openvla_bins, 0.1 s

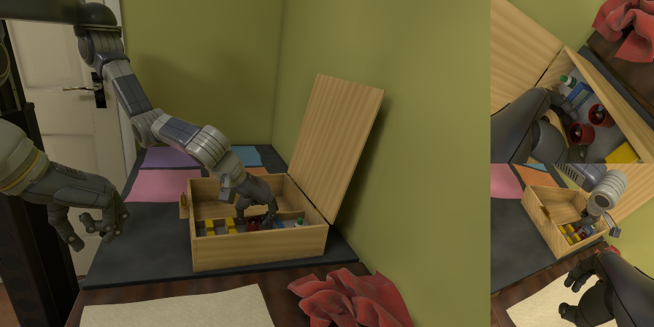R -233 112 425, -5 91 40, 76 -22 61, 23, tips 16 28 125, 24 66 125, 7 66 125, -10 41 66, -21 39 59. L 22 138 687, -9 79 60, -98 3 -19, 39, tips 15 -20 125, 24 -73 125, 6 -74 126, -10 -40 66, -22 -39 60. Base. Camera 469, 5 -91 -40

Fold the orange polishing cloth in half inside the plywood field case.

129 127 129 128 126 127 60 128 128 128 128 128 128 128 128 128 128 128 128 128 128 128 129 120 124 128 128 128 101 128 128 128 128 128 128 128 128 128 128 128 128 128 128 128 128 128 128
